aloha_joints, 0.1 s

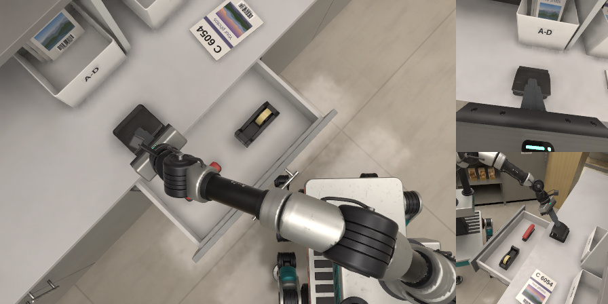R joints -63 45 5 75 -38 26 -131, 383 680 979, 45 47 -76, 72 -69 0, 0. Torso joints 163. Camera 215 457 1917, 12 0 -99, -2 -100 0
[-1.107, 0.779, 0.089, 1.304, -0.671, 0.461, -2.282, 0.00, 0.163]

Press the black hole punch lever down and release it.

[-1.120, 0.797, 0.071, 1.322, -0.683, 0.437, -2.255, 0.00, 0.162]
